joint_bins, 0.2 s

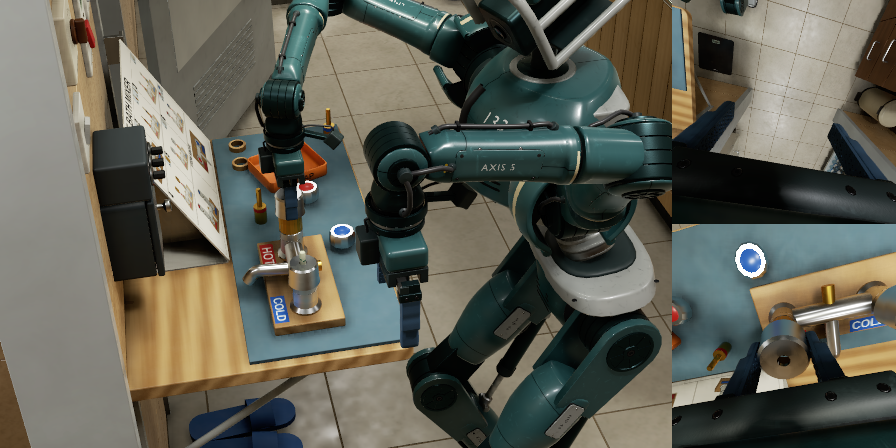R joints 111 37 -112 110 103 -76 68, 424 -135 137, 1 0 -100, 1 100 0, 50. L joints -2 135 7 82 134 -99 -1, 371 466 395, 0 0 -100, 0 100 0, 110. Torso joints 348. Base. Camera 601 1456 1263, -13 -80 -59, -98 19 -4

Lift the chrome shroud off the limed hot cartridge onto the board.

138 128 130 126 138 122 125 93 128 128 128 128 128 128 128 255 128 128 128 128
